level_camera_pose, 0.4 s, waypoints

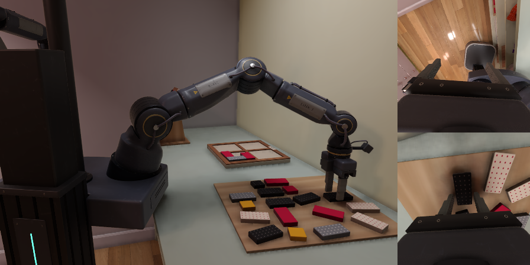R 426 404 814, 0 100 0, 14 0 -99, 48. L -588 123 1153, 0 100 0, 99 0 -14, 110. Base. Camera 436, 0 25 97, 100 1 0
R607601454500600500514500401048 L353531538500600500599500486110 B500500500

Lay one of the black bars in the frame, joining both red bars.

R607602454500600500514500401032
